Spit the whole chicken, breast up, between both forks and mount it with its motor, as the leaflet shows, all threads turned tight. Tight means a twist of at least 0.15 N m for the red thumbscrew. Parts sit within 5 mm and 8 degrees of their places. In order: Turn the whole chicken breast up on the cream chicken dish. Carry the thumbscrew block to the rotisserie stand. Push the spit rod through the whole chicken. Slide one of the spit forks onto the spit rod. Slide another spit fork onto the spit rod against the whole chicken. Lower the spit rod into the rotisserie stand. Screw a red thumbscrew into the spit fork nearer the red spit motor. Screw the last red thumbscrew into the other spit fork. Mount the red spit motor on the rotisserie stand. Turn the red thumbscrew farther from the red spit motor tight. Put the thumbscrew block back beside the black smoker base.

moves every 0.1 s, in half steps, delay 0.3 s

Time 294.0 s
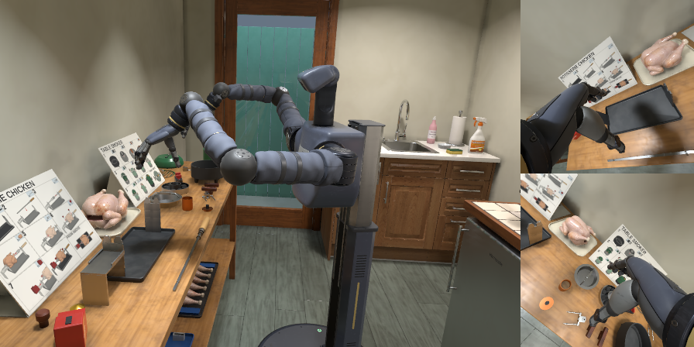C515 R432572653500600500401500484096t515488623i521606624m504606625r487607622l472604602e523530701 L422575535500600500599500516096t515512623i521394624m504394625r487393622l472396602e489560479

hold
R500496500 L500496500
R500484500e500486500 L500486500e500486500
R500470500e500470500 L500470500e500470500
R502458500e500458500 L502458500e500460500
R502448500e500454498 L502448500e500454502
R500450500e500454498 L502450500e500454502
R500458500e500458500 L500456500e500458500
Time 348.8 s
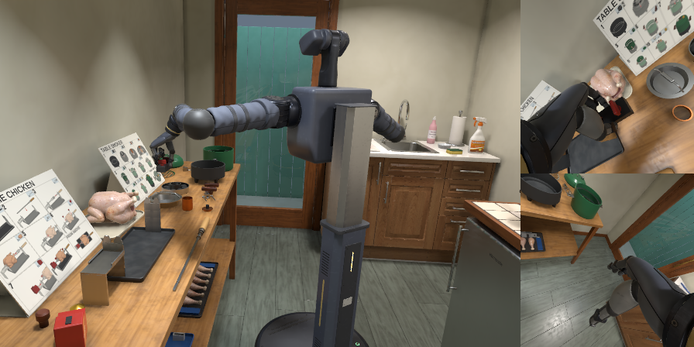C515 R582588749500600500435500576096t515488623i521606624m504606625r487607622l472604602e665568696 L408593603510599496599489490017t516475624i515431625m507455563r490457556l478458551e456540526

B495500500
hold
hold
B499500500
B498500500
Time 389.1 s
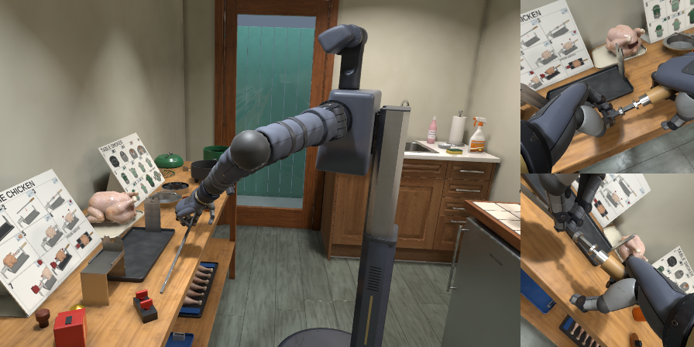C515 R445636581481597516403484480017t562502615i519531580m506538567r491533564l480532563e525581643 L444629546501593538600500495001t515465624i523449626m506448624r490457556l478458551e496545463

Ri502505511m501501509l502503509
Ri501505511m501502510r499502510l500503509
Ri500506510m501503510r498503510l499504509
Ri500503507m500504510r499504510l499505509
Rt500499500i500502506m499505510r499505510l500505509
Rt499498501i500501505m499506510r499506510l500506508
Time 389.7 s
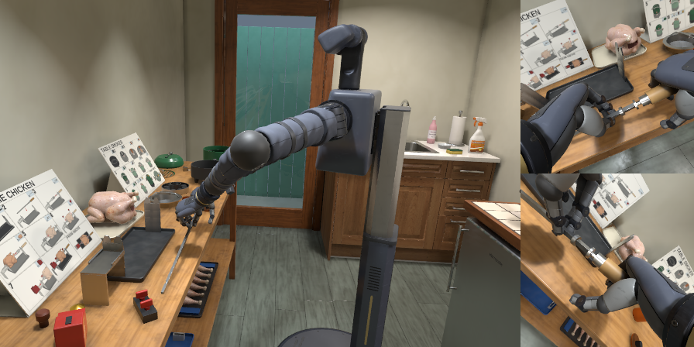C515 R444635580480597515403483481020t562502615i521536590m506538578r491534575l480535573e525581643 L444630546502593537600500495001t515465624i523449626m506448624r490457556l478458551e496545463

Ri500501505m499505509r499507510l499506507
Rt499498501i500502505m499503507r500506508l499505506
Ri500502505m500501506r500504507l500503505
Ri500502505m500501505r500502505l500502504
Ri500502504m500501505r500501505l500502504
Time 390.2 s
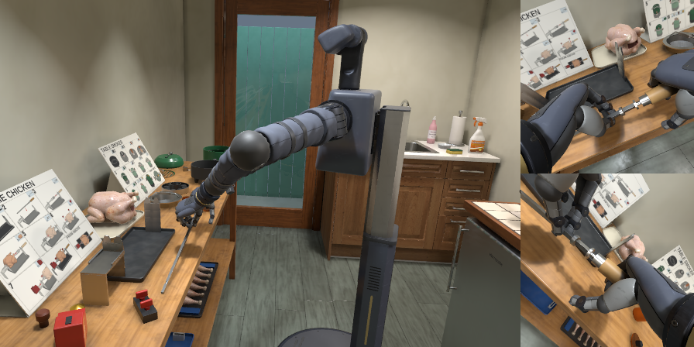C515 R444636580481597515403484481027t562500616i520539600m505546594r489543592l478543587e525581644 L444630546502593537600500495001t515465624i523449625m506448624r490457556l478458551e496545463

Ri500502504m500501505r500501505l500502504
R504500502500504500500i500502504m500501505r500501505l500502504
R508502501500508502500i500502504m500501505r500502505l499502504e500500498
R510502499500508502500t500499500i500502504m500501505r500502505l499502504
R510502501500506500500t500499500i500502504m500501505r500502505l499502504
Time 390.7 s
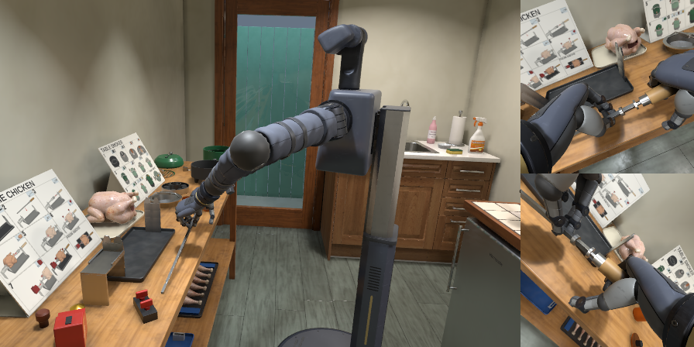C515 R445636581481597515403484481031t561499616i520542607m505547602r489546601l477547594e525582644 L444630546502593537600500495001t515465624i523449625m506448624r490457556l478458551e496545463

R508502501500504500500t500500499i500502504m500502505r499502504l500502503
Rt500501500i500503504m500502505r499502504l499503503
Ri500503504m499502505r499503504l499503503
Ri500504504m499502505r500503504l499503503
Ri500504504m500503505r500503504l499503503
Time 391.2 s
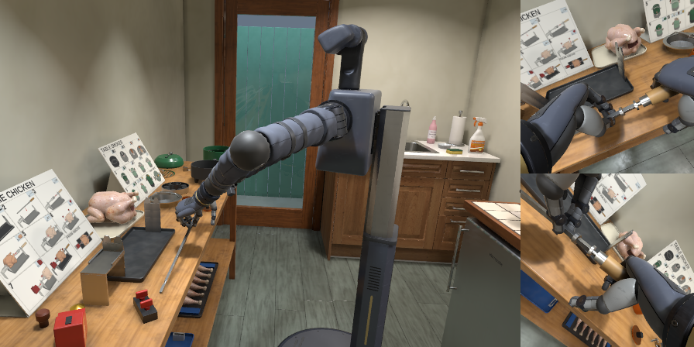C515 R447636581481597516402483487034t561499616i520546614m505550611r489549609l476550600e525582643 L444630546502593537600500495001t515466624i523450625m506448624r490457556l478458551e496545463

Ri500504504m500503505r500503504l499503503
Rt495497502i499488493m501488493r501489494l503490495
Ri499486492m501487491r501487492l504489494
Rt496497501i498486491m501488490r502488491l504489494
Ri498491492m500489489r503489490l504491492
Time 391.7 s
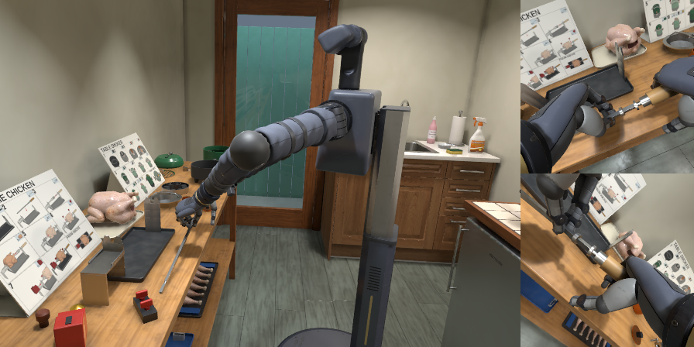C515 R447636581481597516402483487038t561500617i521552621m505553619r488554616l474555605e525582643 L444630546502593537600500495001t515466624i523450625m506448624r490457556l478458551e496545463

Ri499490491m500490489r503490490l504491492
Ri501492491m500491488r501490489l504492491
Ri502494493m500492488r500492488l503492491
Ri501499496m500495490r500492488l503493490
Ri500502499m500498492r500494489l503494490
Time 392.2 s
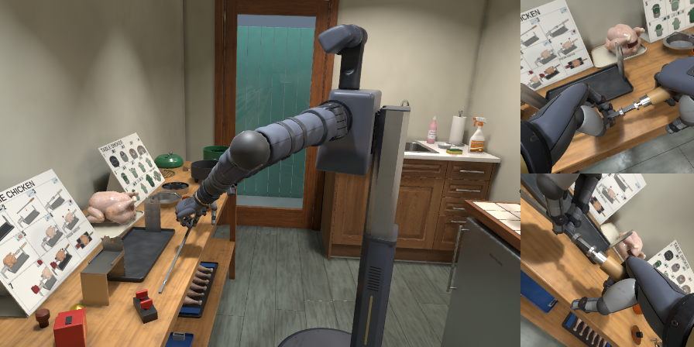C515 R447636581481597516402483487020t556496618i519530605m505532600r492533599l481537592e525582643 L444630546502593537600500495001t514466624i523450625m506448624r490457556l478458551e496545463

Rm500500494r500497491l503497492
Ri500501500m500501495r500500494l503499493
Rm500501495r500501495l503500495
Rm500501495r500501495l502500495
Ri500501497m500503497r499503498l501503498
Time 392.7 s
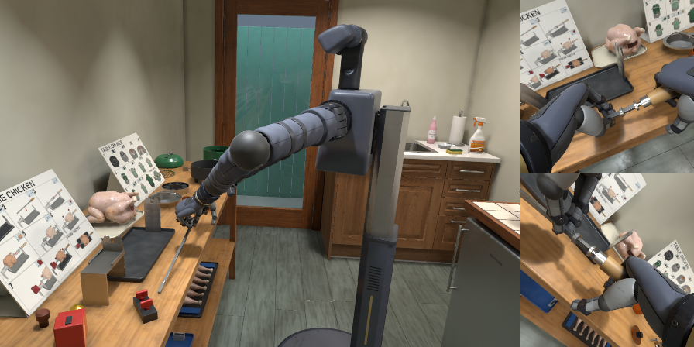C515 R447636581481597516402483487017t556496618i520529601m505527586r492523582l482527578e525582643 L444630546501593537600500495001t514466624i523450625m506448624r490457556l478458551e496545463

Ri499501496m500502495r499502495l501501496
Rm500502495r499501495l501501495
Ri499500495m500502494r500501494l502500494
Ri499499495m500502495r500502495l501501495
Ri500500495m500502496r499502496l501502496
Ri500500495m500503496r499503496l501502496
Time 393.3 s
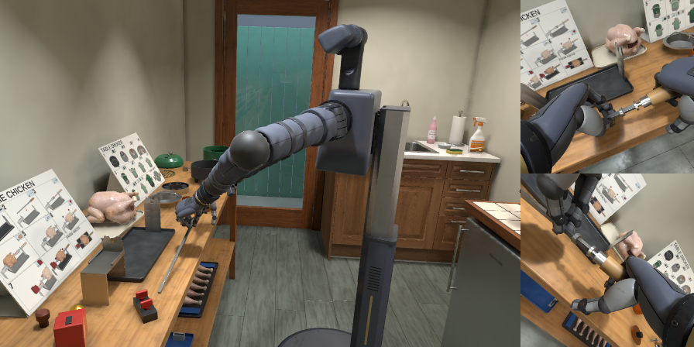C515 R447636581481597516402483487019t556496618i519530596m505530577r492526575l482529570e525582643 L444630546501593537600500495001t514466624i523450625m506448624r490457556l478458551e496545463

Ri500500495m500503496r499503497l501502496
Ri500500495m500503496r499503497l501502496
Ri500501495m500503496r499503496l501502495
Ri500501496m500503497r499503496
Ri500501496m500503497r499503496l501501495
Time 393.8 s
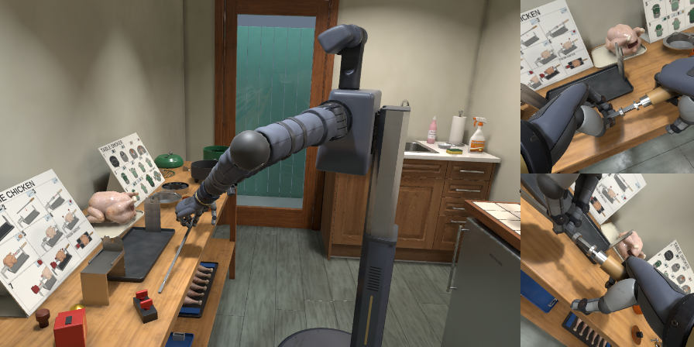C515 R447636581481597516402483487021t556496618i519529588m505534570r492529568l481531564e525582643 L444629546501593537600500495001t514466624i523450625m506448624r490457556l478458551e496545463

Ri500501496m500503497r499503496l501501494
Ri500501495
Ri500501495m500503496r499503496
R500496500i501501495
hold
hold
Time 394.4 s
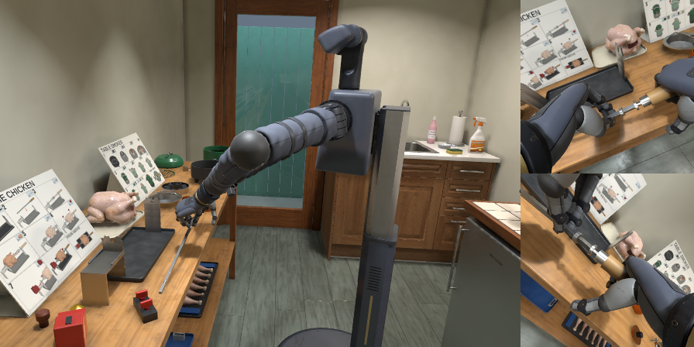C515 R447636581481597516402483487024t556496618i519531579m505537567r491533564l481531561e525582643 L444629546501593537600501495001t514466624i523450625m506448624r490457556l478458551e496545463

hold
Ri499503497m500503497l500503497
hold
hold
Rm500503496r500502495
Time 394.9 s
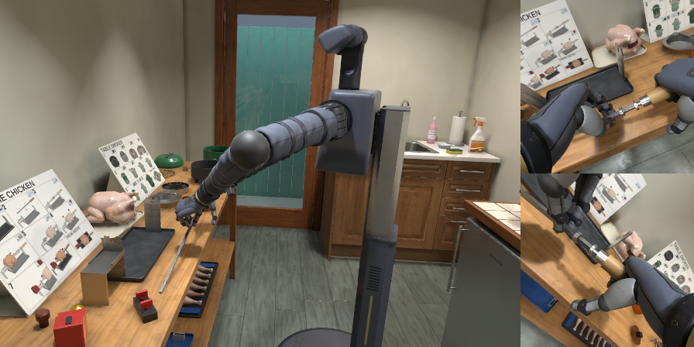C515 R447636581481597516402483487024t556496618i520532575m505537567r491533563l481531561e525582643 L444629546501593537600501495001t514466624i523450625m506448624r490457556l478458551e496545463

hold
Rm500502495r500502494
hold
hold
hold
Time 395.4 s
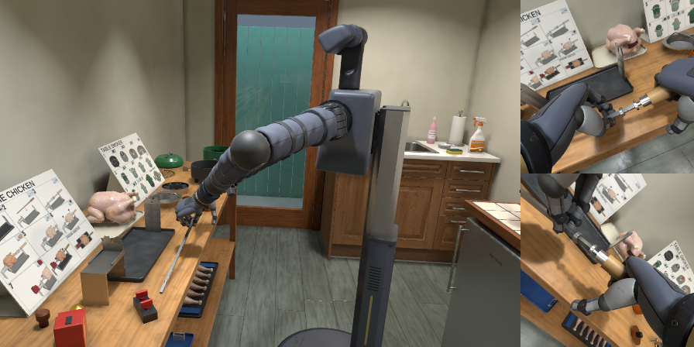C515 R447636581481597516402483487026t556496618i519535572m505538567r491533563l480533562e525582643 L444629546501593537600501495001t514466624i523450625m506449624r490457556l478458551e496545463

Ri501502496m500503497r499503497l501502495
hold
Ri501501497
Rr499503496
Rm501503496
Rr499502495
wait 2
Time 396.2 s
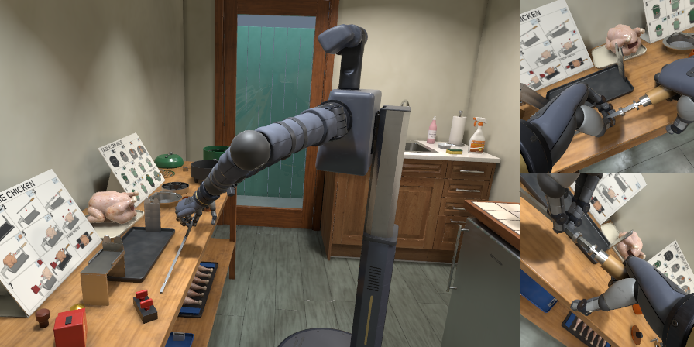C515 R447636581481597516402483487026t556496618i520537568m506538567r491534563l480533562e525582643 L444629546501593537600501495001t514466624i523450625m506449624r490457556l478458551e496545463

hold
Rt499502500i500503496m499503496r500503496
Rt497512503
Rt495531505
Rt495533504i500503497m499502495r500502495
Rt495538497i500503496r499502494
Rt494540488m500502494
Rt493538484m501502495
Rt493530482i501502495m502502495r499502494
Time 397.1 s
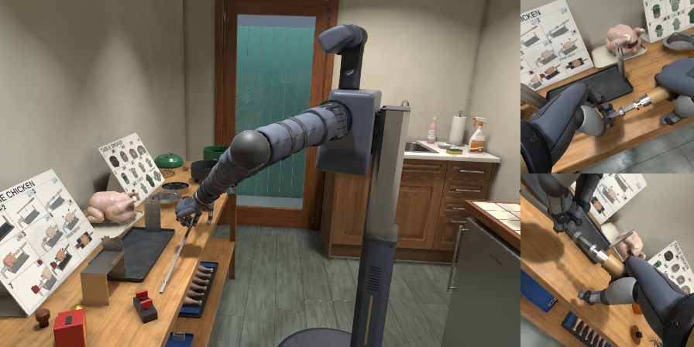C515 R447636581481597517402483486002t552522623i520539567m505538567r491534563l480533562e525582643 L444629546501593537600501495001t514466624i523450625m506449624r490457556l478458551e496545463

Rt494520483
Rt495514486m502503496
Rt495511487m501503497
hold
L502502502t506467484i495517491m499514492
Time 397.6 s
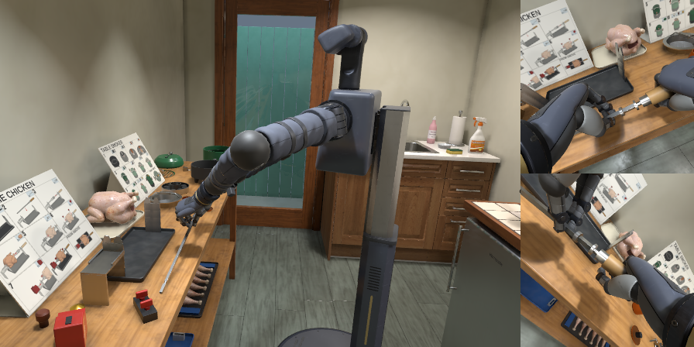C515 R447636581481597517402483486000t543571604i520539566m506537566r491533562l480533561e525582643 L444629546501593537600500495001t514466624i523450625m506449624r490457556l478458551e496545463

Lt504475490i497511495m499514490
Lt503495500i499487503m499516479r500501502l500500501
Lt501520503i496462503m501514464r500500503l501501503
Lt499537501i494449499m501511458r500502507
Lt499533499i493461496m501500466r500502508l501502506
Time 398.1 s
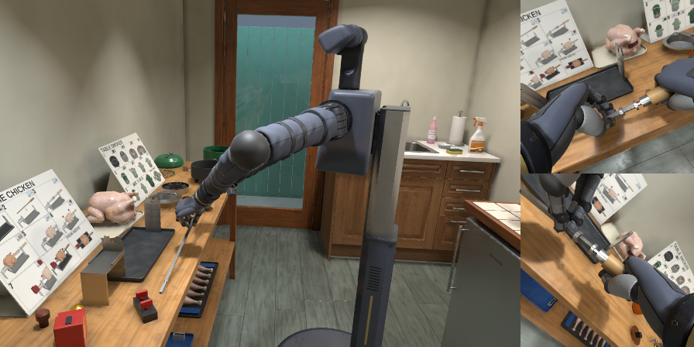C515 R447636581481597517402483486000t541577595i520540566m507538566r491533562l480533561e525582643 L444629546501593537600501495002t514466624i524450625m505448624r490457556l478458551e496545463

R503508510 Lt501524497i495479495m501498477l500501505
Lt501515497m501497484r500501503l500501504
Li499497499m500498486r500500502
Lm500499483r500501502l500500502
L498490496m500500491
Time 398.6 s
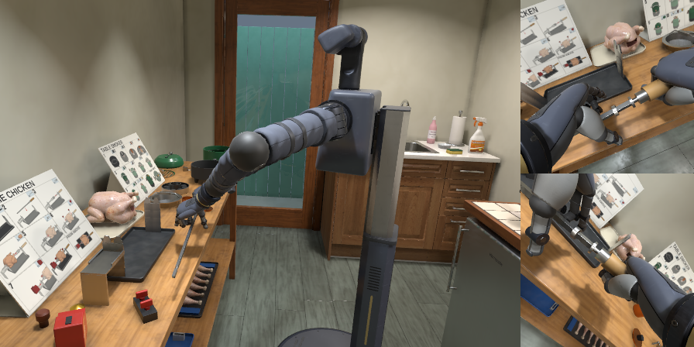C515 R446634579480597513403482486000t541577594i520540566m507538566r491534562l480533561e525582643 L445631547502593537600500495061t514503625i516397625m506456588r490459564l479460557e496546463

R509496509502502500500 L500484500t500493501i499507502m500502499
R523490544498506500500 L500458500t500484502i500511502m500502503e505478493
R538486573492510501500 L500430502t500485501i500511501
R545482590490512503500 L502410504t500488500i500511500
R550480595490512503500e544502596 L502402504498498500500t500490500i500510500
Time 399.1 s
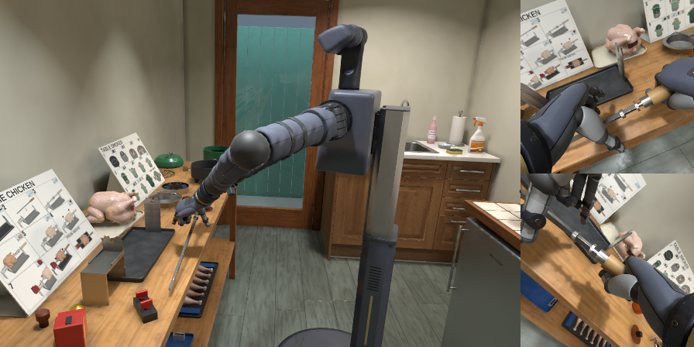C515 R447636581481597517402483487000t541577594i520540566m507538566r490534561l480533560e526582644 L444629546502593537600500495070t515510623i515396624m506455572r490460566l478461560e496545462

R550480595490512501500e550496595 L500402502498494498500t500494500i500511500
R550482595490512501500e558494591 L496416502498488496500t500494500i500511500
R548484596490512501500e563492586 L493442507493478495500i500504500
R548484598490512501500e567488582 L489466513489472495500t500497500i500504500
R548482598490514501500e570484577 L489482515489470495500t500497500
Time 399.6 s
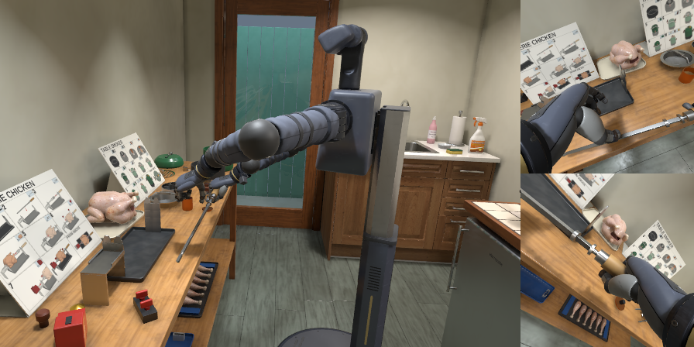C515 R459631604480597513402480499000t541577594i520540566m507538566r490534561l480533560e537584667 L444605547501593537600500497039t515490625i515415626m506457574r490460566l478461560e501538458

R548482596490512501500e576478573 L489492513491468495500t500502500i500501500
R548478594490512501500e577470568 L489496511491468495500t500494499i500507499m500500499r500500499l501500499
R550474593492512501500e581464564 L489496511489468495500t500498500i500500499m500499500l501500500
R548472594492512501500e585460560 L489496511489468493500i500499500
R548472594490512501500e586454553 L489496511489468493500m500500501
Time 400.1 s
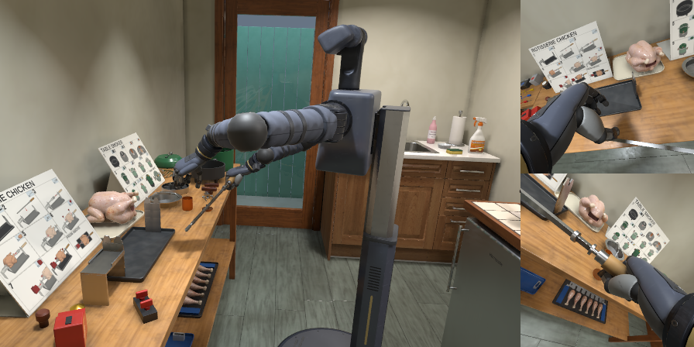C515 R473627631480598508403479512000t541577594i520540566m507538566r490534561l480533560e556580689 L441596549497596529597496523032t515486625i515422626m506457574r490460566l478461560e493535465

R548470594490514503500e587446547 L489496511491468493500
R548468592490514503500 L489496511491468495500
R548468592490512501500 L489496511489468495500
R548470592490512501500 L489496511489468493500
R548468594490512503500 L489496511489470493500e472488557
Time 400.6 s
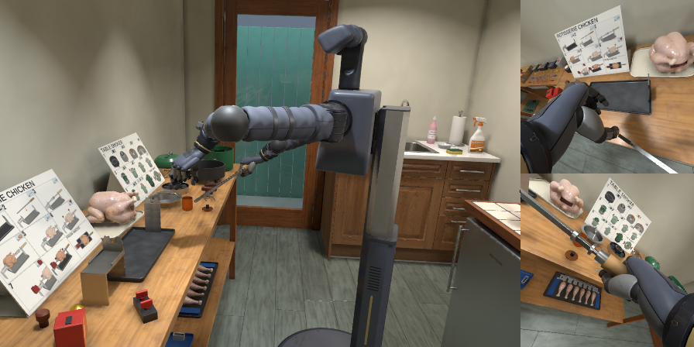C515 R487620656479598504405479525000t541577594i520540566m507538566r490534561l480533560e579568704 L438595552495598519585494552030t515484625i515422625m506456574r490460566l479461560e482532478

R548468594490512503500 L489496511489470495500
R548468594492512503500 L487496511491468495500
R545470590492512503500 L489496509491470495500
R543472582490510503500 L491496507491474495500
R535476569490510503500 L493498507494478497500
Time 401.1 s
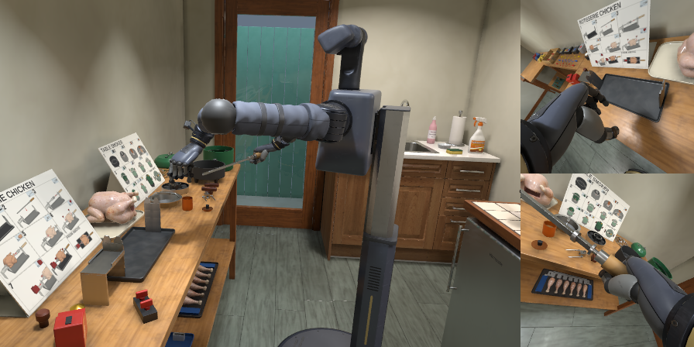C515 R501612681478597500409479537000t541577594i520540566m507538566r490534561l480533560e604551709 L435594554496600508566496575030t515484625i515422625m506457574r490460566l479461560e474530493

R528480553492508503500 L495498507496482496500e491490533
R520486536 L494498505496488498500
R510492517496502500500 L496498500498494500500e497486514
Le500488504
R500498500
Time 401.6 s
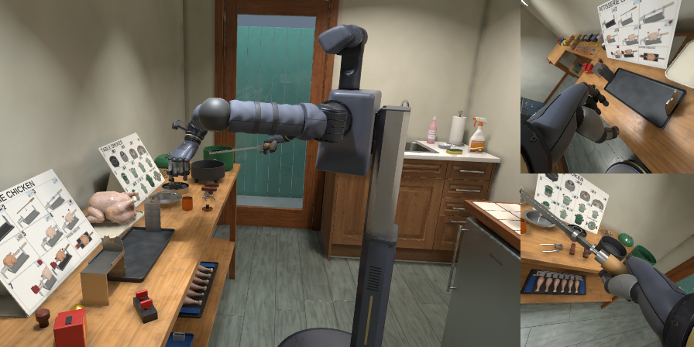C515 R512605702476597496414480547000t541577594i520540566m507538566r490534561l480533560e620537707 L433593557500600501546499589030t515484625i515422625m506457574r490460566l479461560e471530505

hold
hold
R500498500498500502500
hold
L500500500
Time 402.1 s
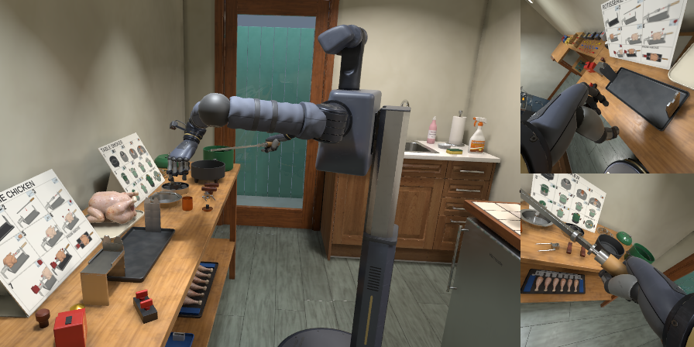C515 R513604704476597496414481548000t541577594i520540566m507538566r490534561l480533560e621536706 L432593557500600500544500590030t515484625i515422625m506457574r490460566l479461560e470528506

hold
hold
R502500498 L502500498
hold
R500498498
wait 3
B501500495
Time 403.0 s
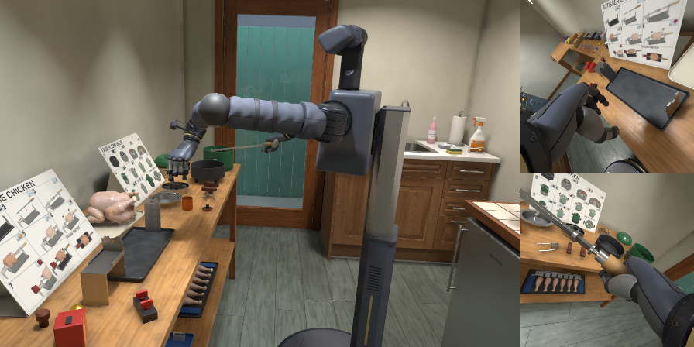C515 R513605704476597496414481547000t541577594i520540566m507538566r490534561l480533560e621536706 L432593557500600500544500590030t515484625i515422625m506457574r490460566l479461560e470528506

B504500485
B507500472
R502500502 L498500504 B510500460
L499500506 B513499450
R502500504 B515499441
B517499435
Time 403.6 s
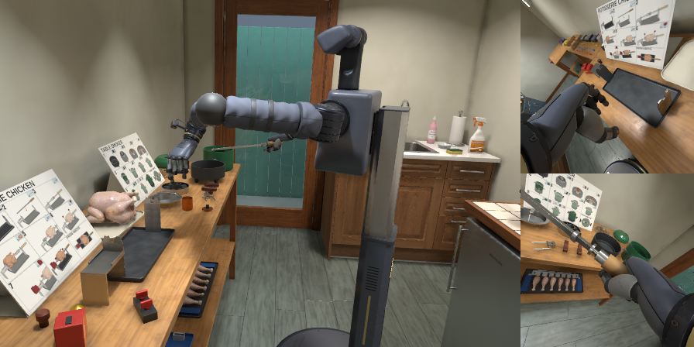C515 R517604707476597497416480551000t541577594i520540566m507538566r490534561l480533560e625536705 L430593563500600500547500588030t515484625i515422625m506457574r490460566l479461560e466528512

B518499430
R502498500 L500500500 B519499426
L500500502 B519499424
B519498424
B519498425
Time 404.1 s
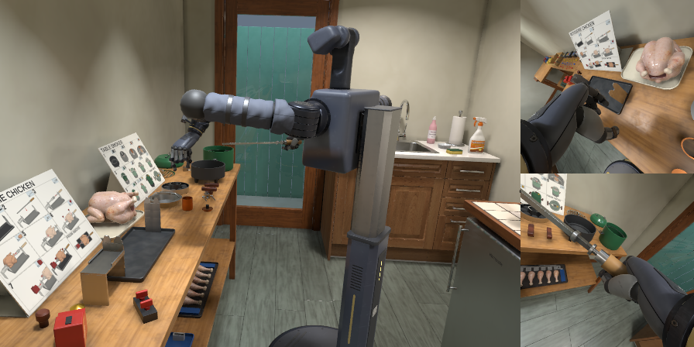C515 R543604724475597502430481569000t541577594i520540566m507538566r490534561l480533560e648535697 L425593604500600500566500575030t515484625i515422625m506457574r490460566l479461560e449528545

R502498498 B518499430
B517499437
B515499443
R498496496 B512499451
L500498496 B509499462
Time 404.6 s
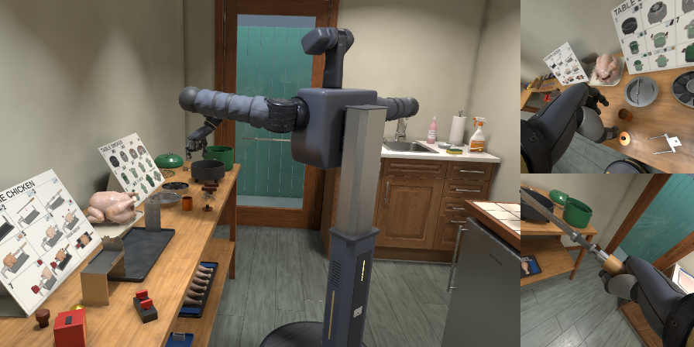C515 R580605736477597509453481586000t541577594i520540566m507538566r490534561l480533560e672535680 L433593654500600500585500553030t515484625i515422625m506457574r490460566l479461560e439528591

B507499473
R498496498 L499498494 B504500485
R494498499 L495500494
hold
hold
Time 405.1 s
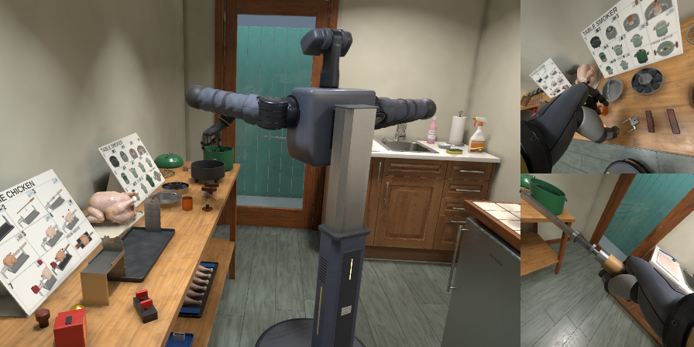C515 R603605737479597513468481593000t541577594i520540566m507538566r490534561l480533560e684535666 L444593682500600500593500538030t515484625i515422625m506457574r490460566l479461560e439528619

hold
R502498500
hold
hold
L500500498
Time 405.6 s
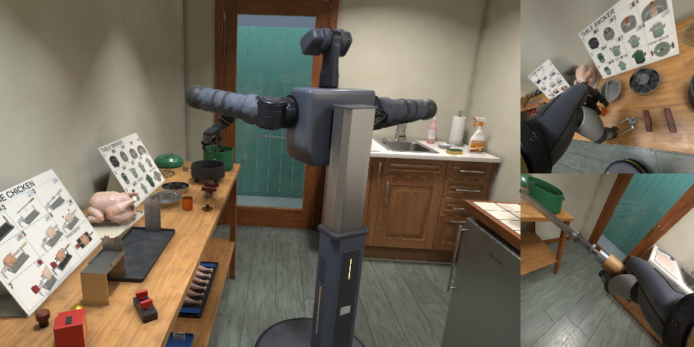C515 R603605737479597513468481593000t541577594i520540566m507538566r490534561l480533560e684536666 L444593683500600500593500537030t515484625i515422625m506457574r490460566l479461560e439528620

hold
hold
L493524489500498500500
L486552479
L483572474500498500500
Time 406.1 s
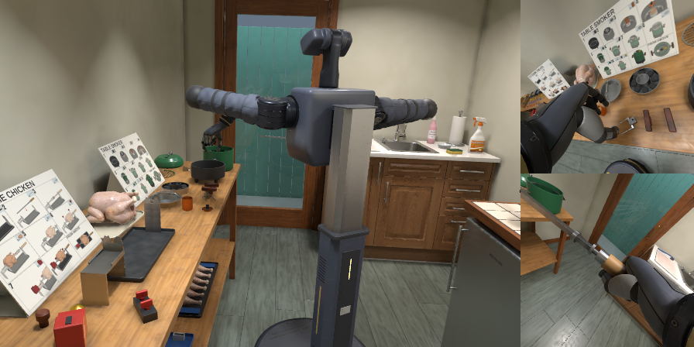C515 R603604737479597513468481593000t541577594i520540566m507538566r490534561l480533560e685536666 L444593683500600500593500537030t515484625i515422625m506457574r490460566l479461560e439528620

L483582476500498500500
L488590483500498500500e498538496
L493590491e505540508
L498588496e507538509
L500584498e512538517
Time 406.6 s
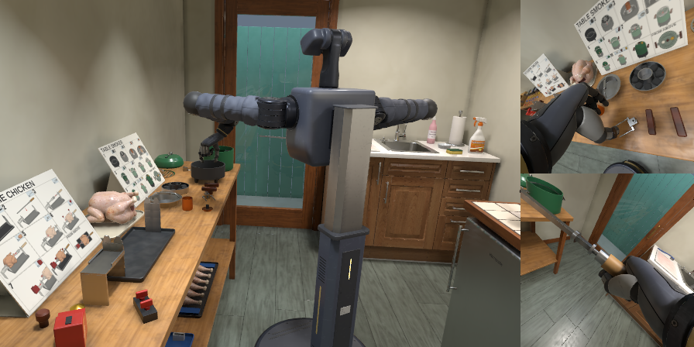C515 R603604737479597513468481593000t541577594i520540566m507538566r490534561l480533560e685536666 L441608678500600500592500539030t515484625i515422625m506457574r490460566l479461560e437535617

L500574498
L500558500
L500532500
L502510500
hold
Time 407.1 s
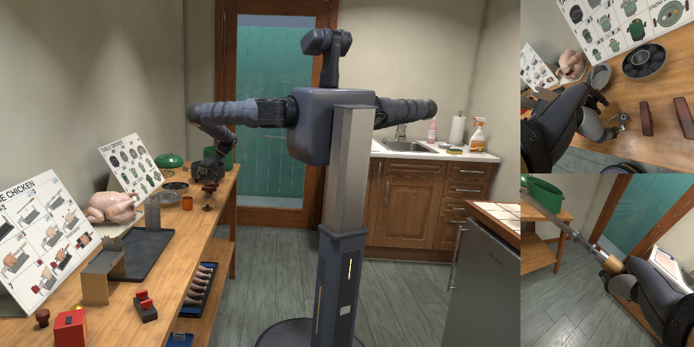C515 R603605737479597513469481593000t541577594i520540566m507538566r490534561l480533560e685536666 L440631677500600500592500539030t515484625i515422625m506457574r490460566l479461560e439546620

hold
hold
hold
L496528498
L496554500
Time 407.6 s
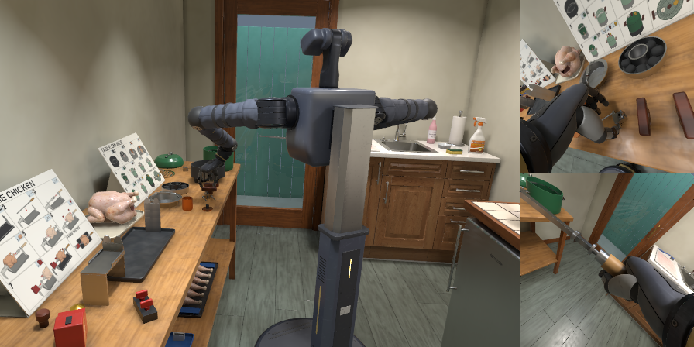C515 R603605737479597513468481593000t541577594i520540566m507538566r490534561l480533560e685536666 L440636677500600500592500539030t515484625i515422625m506457574r490460566l479461560e440549621

L496558500500500498500
L496544502
L498526500
L500510498
hold
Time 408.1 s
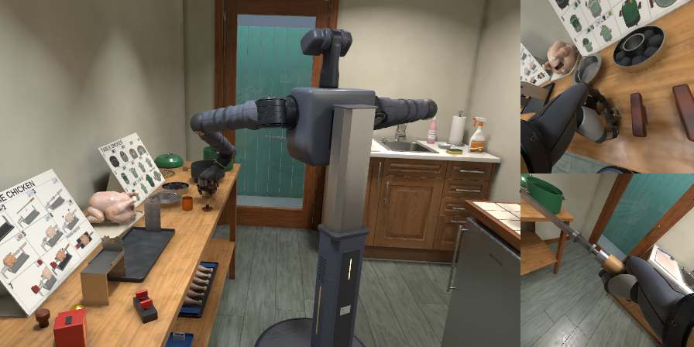C515 R603605737479597513468481593000t541577594i520540566m507538566r490534561l480533560e685536666 L439646677501600500592500539030t515484625i515422625m506457574r490460566l479461560e442554623

hold
hold
Lt500495500i500504500
Lt500494500i500505500
Li500505500
Lt500495500i500505500
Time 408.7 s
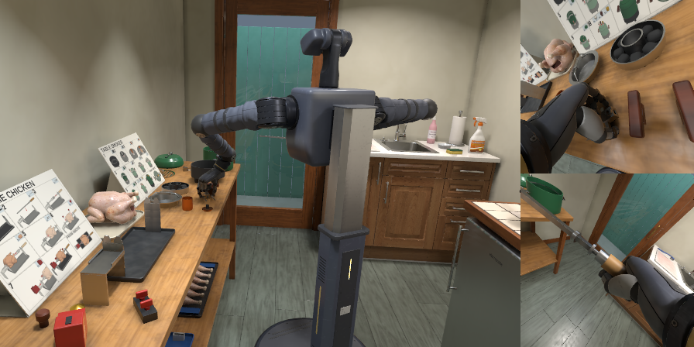C515 R603605737479597513468481593000t541577594i520540566m507538566r490534561l480533560e685536666 L439648677501600500592500539030t515484625i515422625m506457574r490460566l479461560e443556623

Lt500495500i500505500
Lt500495500i500505500
Lt500495500i500506500
Lt500495500i500506500
Lt500495500i500506500
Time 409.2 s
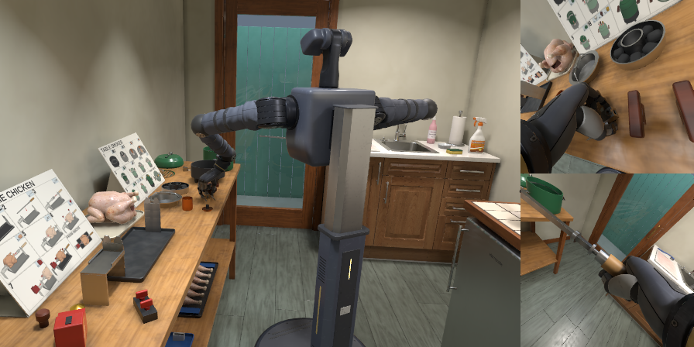C515 R603605737479597513468481593000t541577594i520540566m507538566r490534561l480533560e685536666 L439648677501600500592500539017t515476625i515430626m506457574r490460566l479461560e443556623

Lt500495500i500506500
Lt500499499i500502499
Lt501485495i502515495m500500498r500500499l500500499
L500500500t503470488i505529487m500500497r500500497l500500497
Lt505460481i508537480m500500497
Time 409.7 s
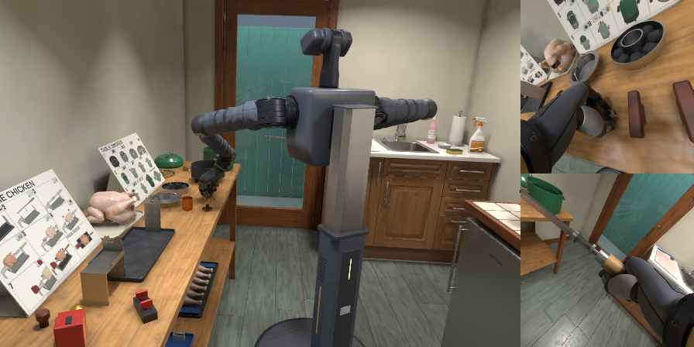C515 R603605737479597513468481593000t541577594i520540566m507538566r490534561l480533560e685536666 L439648677501600500592500539009t515471625i515436626m506457574r490460566l479461560e443556623

Lm500500497r500500497l500500497
Li507537480m500500497r500500497l501500498
Lm500500497l501499498
Lm500500497r500500497l500499498
hold
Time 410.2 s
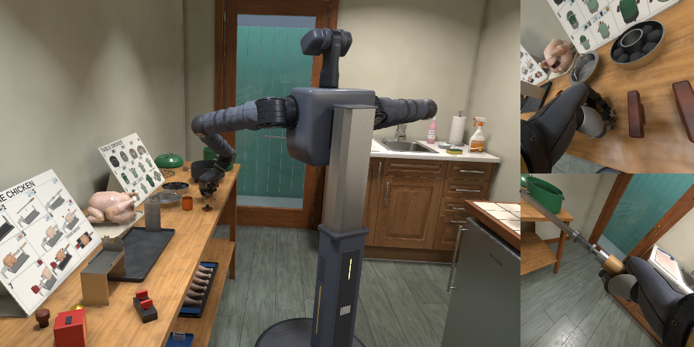C515 R603605737479597513468481593000t541577594i520540566m507538566r490534561l480533560e685536666 L439648677501600500592500539006t515468624i515438625m506456571r490460562l479460556e443556623

R498498498 L500494500m500500497r500499497l500500498
R490498497 L500464498e492476499
R481498496 L500432498m500500497l500499498e483456490
R475498494 L500408500e478446480
R471500493500500502500 L500396500m500499498r499499499e480444480
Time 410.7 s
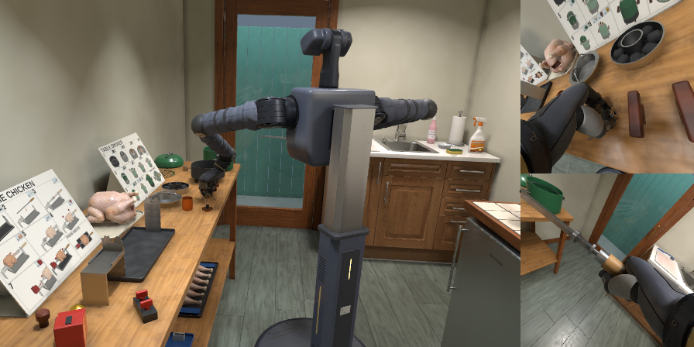C515 R603605737479597513469481593000t541577594i520540566m507538566r490534561l480533560e684536666 L439647677501600500592500539006t515468624i516438625m506456566r490460558l479459553e443556623

R465500494 L498392500e482442478
R461500492 L496396500500504500500e486448481
R461500492502500502500 L493412507500518500500r500499499l500500499e486454477
R461500494 L485430512498530500500e490462479
R461500492 L481454512498534500500e492470481
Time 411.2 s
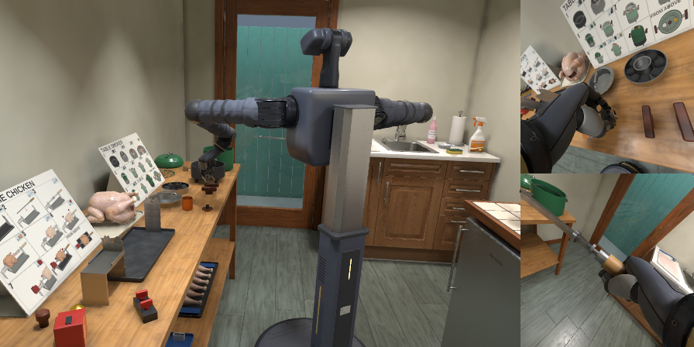C515 R595605736479597513468481593000t541577594i520540566m507538566r490534561l480533560e682540670 L439621677500600500592499539006t515468624i516438625m506455563r490459557l478458552e438542619

R461498492500498502500 L481472514500536500500e492478479
R461500492 L481482514500536500500e492486479
R461500494 L481482514500536500500e492488477
R461500492 L481482514500536502500
R461500492500500502500 L481482514500536502500
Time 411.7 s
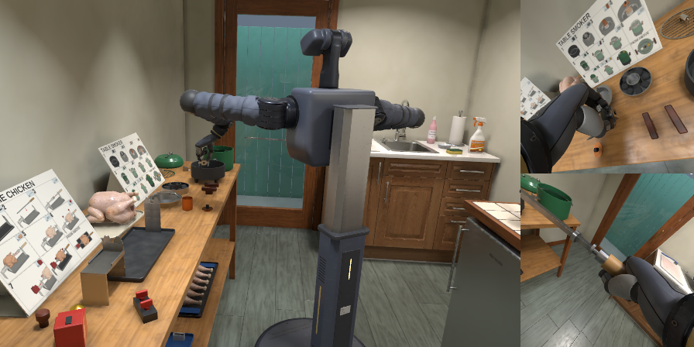C515 R584606734480597515468479592000t541577594i520540566m507538566r490534561l480533560e677547677 L435606681500600499599500511006t515468624i516438625m506455563r490458556l478458551e434532612

R461500492502500502500 L481480514500536500500
R461500492 L481480514500538500500
R461500492 L481480514500538500500
R461500494 L481482514500536500500
R461500492500500502500 L481482514500536502500
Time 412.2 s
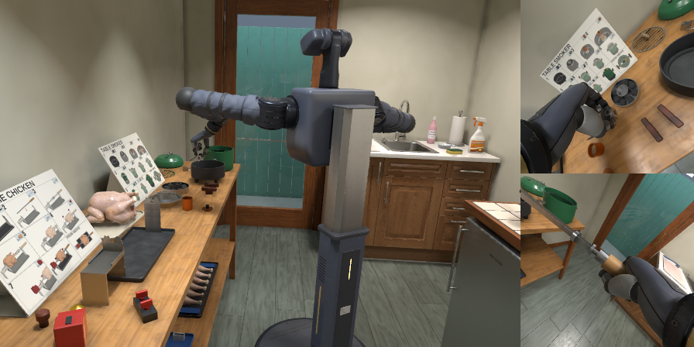C515 R573606733480597516468479592000t541577594i520540566m507538566r490534561l480533560e670554683 L429602685499600499597500476006t515468624i516438625m506455563r490458556l478458551e432529606

R461500492 L481480514500536502500
R463500494 L479480514500536500500e496492478
R463500492 L481480514500536500500e499488486
R461500492502498502500 L481482514500536500500
R461500492e463514516 L481480514500536500500
